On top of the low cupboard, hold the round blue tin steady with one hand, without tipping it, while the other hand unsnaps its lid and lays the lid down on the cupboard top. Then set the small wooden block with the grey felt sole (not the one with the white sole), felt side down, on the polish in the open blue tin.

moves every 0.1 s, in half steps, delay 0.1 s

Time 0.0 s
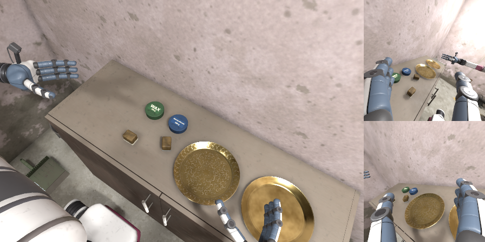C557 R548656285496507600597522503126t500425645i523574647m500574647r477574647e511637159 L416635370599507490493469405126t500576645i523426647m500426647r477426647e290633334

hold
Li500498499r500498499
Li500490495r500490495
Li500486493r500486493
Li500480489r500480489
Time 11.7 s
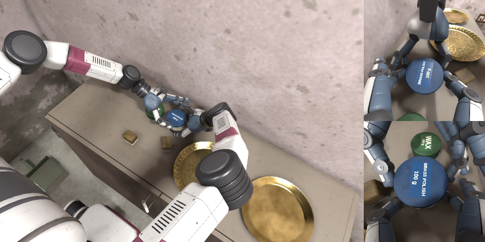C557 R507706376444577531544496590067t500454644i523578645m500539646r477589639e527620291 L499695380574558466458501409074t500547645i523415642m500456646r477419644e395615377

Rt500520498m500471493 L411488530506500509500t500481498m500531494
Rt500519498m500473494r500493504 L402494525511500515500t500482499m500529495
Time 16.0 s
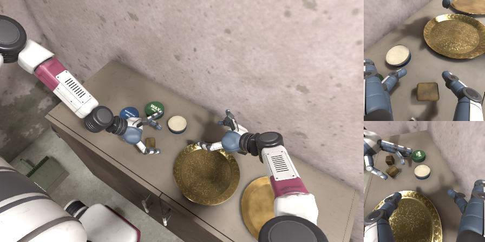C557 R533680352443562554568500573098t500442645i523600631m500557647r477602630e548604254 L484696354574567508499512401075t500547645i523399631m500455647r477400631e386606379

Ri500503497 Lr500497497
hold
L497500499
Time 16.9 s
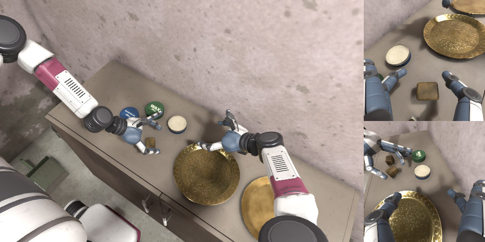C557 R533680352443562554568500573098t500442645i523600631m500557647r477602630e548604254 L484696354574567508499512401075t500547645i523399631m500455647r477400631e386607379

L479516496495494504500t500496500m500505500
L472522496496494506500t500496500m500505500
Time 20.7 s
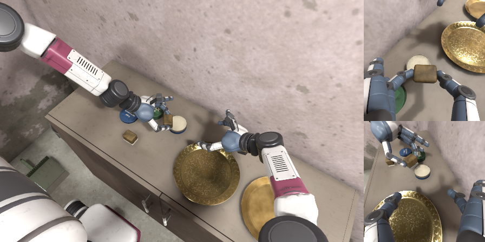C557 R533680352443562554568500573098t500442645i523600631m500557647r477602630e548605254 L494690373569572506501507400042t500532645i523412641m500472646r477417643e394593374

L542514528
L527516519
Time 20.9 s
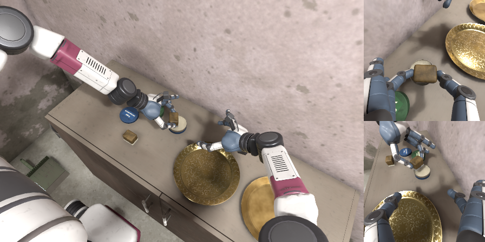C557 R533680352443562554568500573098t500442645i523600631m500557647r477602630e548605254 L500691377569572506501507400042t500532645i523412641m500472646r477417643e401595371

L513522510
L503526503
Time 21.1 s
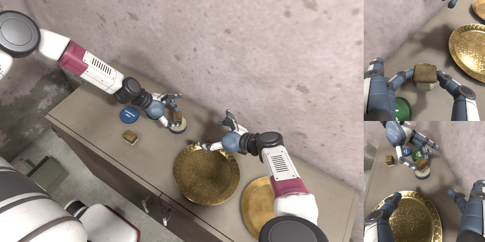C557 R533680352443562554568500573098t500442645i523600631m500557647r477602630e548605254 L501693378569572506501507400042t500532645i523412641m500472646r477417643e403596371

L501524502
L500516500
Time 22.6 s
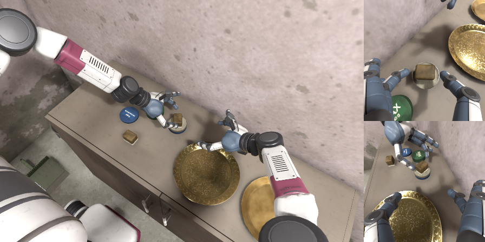C557 R533680352443562554568500573098t500442645i523600631m500557647r477602630e548605254 L499690378570571506501507400068t500544645i523406636m500458647r477407637e401595371

L442438500r500495495
L431438500r500494494
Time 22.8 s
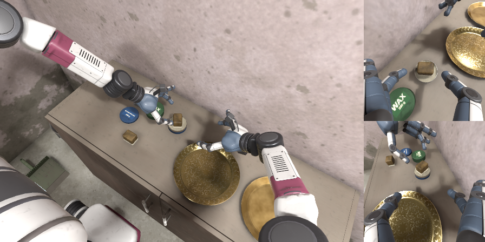C557 R533680352443562554568500573098t500442645i523600631m500557647r477602630e548605254 L492681378570571506501507400074t500546645i523400632m500455647r477403634e393586371

L426440500i500496497r500495495
L428444499
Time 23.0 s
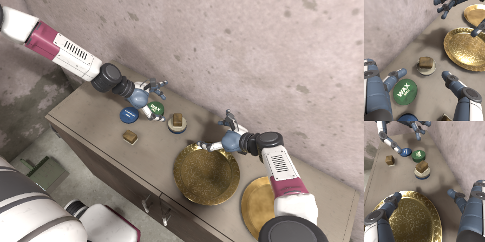C557 R533680352443562554568500573098t500442645i523600631m500557647r477602630e548605254 L484675378570571506501507400074t500547645i523401632m500455646r477400631e385579370

L445458499
L465474499i500499499
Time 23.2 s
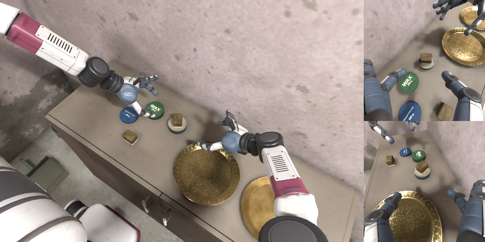C557 R533680352443562554568500573098t500442645i523600631m500557647r477602630e548605254 L479670378570571506501507400074t500547645i523398630m500455646r477399630e381576370

L483488500r500499500
hold
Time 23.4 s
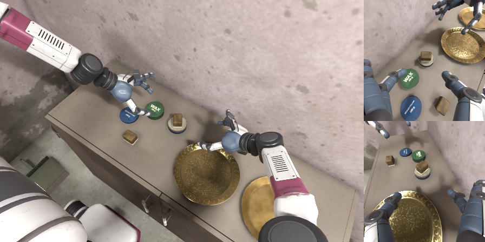C557 R533680352443562554568500573098t500442645i523600631m500557647r477602630e548605254 L476668378570571506501507400074t500547645i523397629m500455646r477398629e377573368

hold
hold
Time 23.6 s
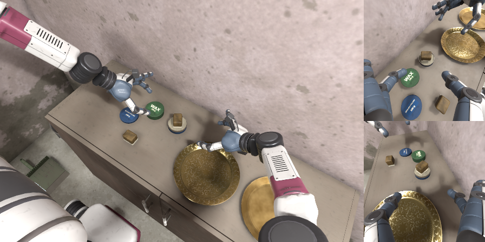C557 R533680352443562554568500573098t500442645i523600631m500557647r477602630e548605254 L475668378570571505501507400074t500547645i523397629m500455646r477397629e377572368

hold
L500500500
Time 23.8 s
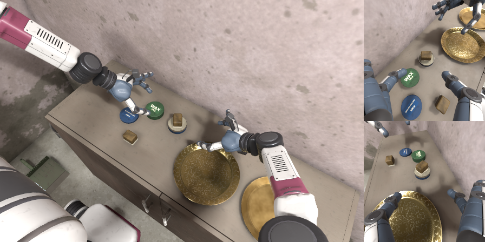C557 R533680352443562554568500573098t500442645i523600631m500557647r477602630e548605254 L475668378570572505501507400074t500547645i523397629m500455646r477397629e377572368

hold
hold
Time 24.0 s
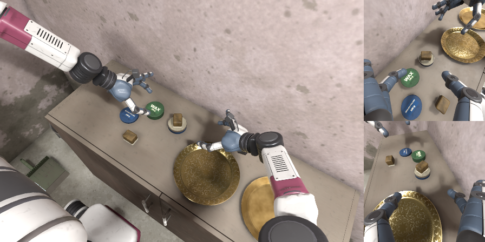C557 R533680352443562554568500573098t500442645i523600631m500557647r477602630e548605254 L475668378570572505500507400074t500547645i523397629m500455646r477398629e377572368

hold
hold
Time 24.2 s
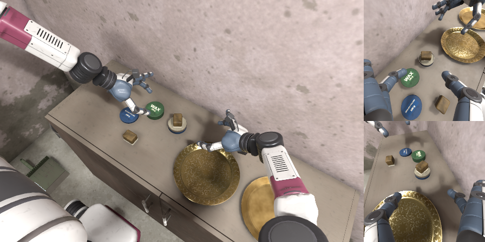C557 R533680352443562554568500573098t500442645i523600631m500557647r477602630e548605254 L475668378570572505500507400074t500547645i523397629m500455646r477398629e377572368

hold
hold
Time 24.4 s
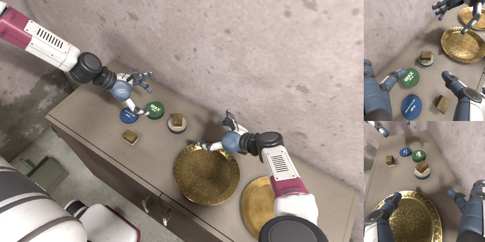C557 R533680352443562554568500573098t500442645i523600631m500557647r477602630e548605254 L475668378570572505500507400074t500547645i523397629m500455646r477398629e377572368

done
